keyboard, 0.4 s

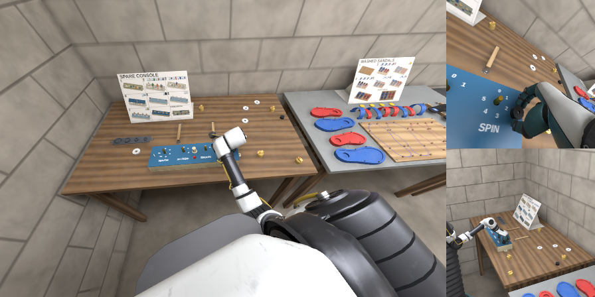R 58 630 492, 0 100 -1, 22 1 98, 31, tips 16 24 124, 24 69 125, 6 70 125, -10 40 60, -22 40 54. Base. Head -25 52. Camera 704, 0 79 61, 100 0 0

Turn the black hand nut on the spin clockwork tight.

> q46 x1 ring 0 -1 2 little 0 0 2
